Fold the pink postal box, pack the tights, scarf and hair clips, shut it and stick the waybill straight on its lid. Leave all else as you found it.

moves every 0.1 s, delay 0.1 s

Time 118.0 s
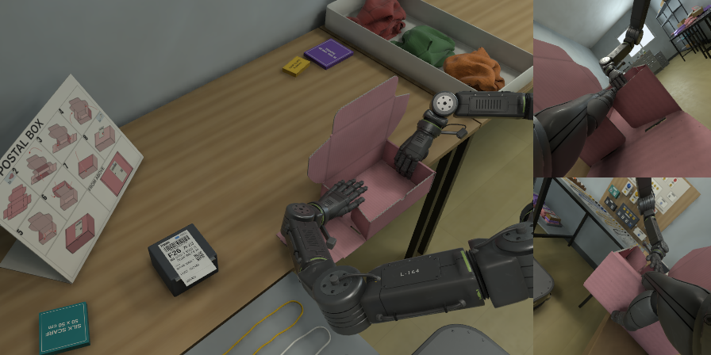C548 R600764494487598485435480427004t513531604i517549606m504547605r490550601l477549591e689713501 L553765459537588530440547435023t539411563i522379581m503371586r485378582l466396571e536709368

Ll500500501
hold
hold
R502509500
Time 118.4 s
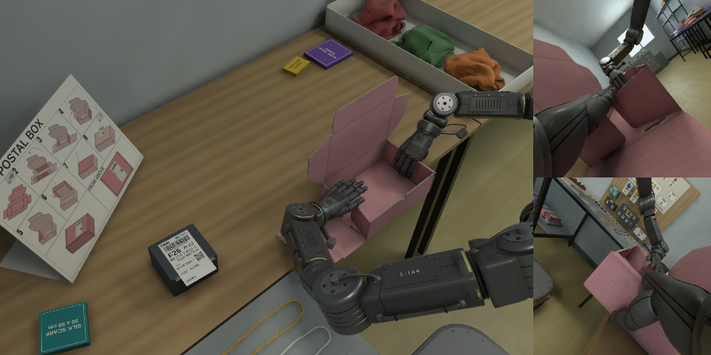C548 R600764494487598485435480427005t513531604i517549606m503548605r490550601l477549591e689713501 L553765459537588530440547435023t539411562i522379581m503371586r485378582l466396570e536709368

R502510500 Lt502500500l500501501
R502511500
R502512500 Ll500501502
R502513500 Lt502501500l500502503
Lt502501500
Lt504502500l500503503
Ll500504504
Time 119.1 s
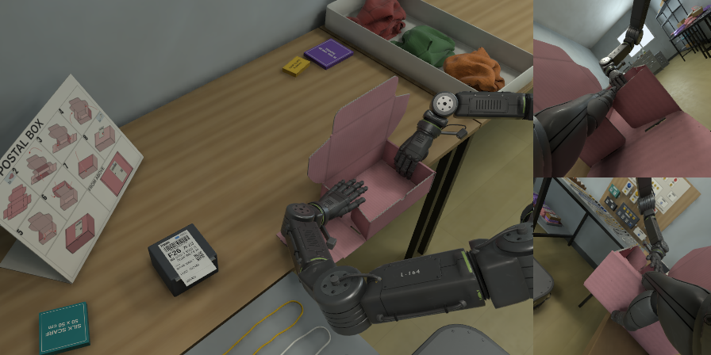C548 R600765494486598485435480427005t513531604i517549606m503548605r490550601l477549591e689713501 L553765459537588530440547435023t540411562i522379581m503371586r485378582l466396571e536709368

hold
R502511500 Ll500501500
Lt503501501
Lt504502502l499499499
